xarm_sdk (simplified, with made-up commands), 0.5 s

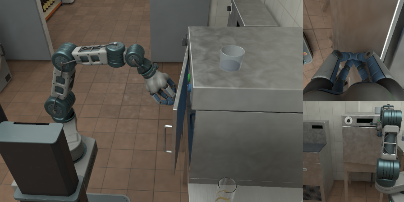R 180 -465 1097, -1 -56 -83, -72 -57 39, 5, tips 0 -12 157, 11 0 156, 0 12 157, -11 0 156. Camera -778 -460 1860, 78 7 -63, 7 -100 -2
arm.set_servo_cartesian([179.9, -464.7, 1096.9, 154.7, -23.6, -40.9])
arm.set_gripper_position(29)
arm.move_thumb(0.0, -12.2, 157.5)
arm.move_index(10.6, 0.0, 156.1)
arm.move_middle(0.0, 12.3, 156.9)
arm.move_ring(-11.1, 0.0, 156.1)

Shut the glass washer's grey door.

arm.set_servo_cartesian([165.9, -519.7, 1096.3, 151.0, -23.4, -39.3])
arm.set_gripper_position(0)
arm.move_thumb(0.0, -9.4, 155.9)
arm.move_index(9.2, 0.0, 155.2)
arm.move_middle(0.0, 9.4, 155.3)
arm.move_ring(-8.9, 0.0, 154.9)
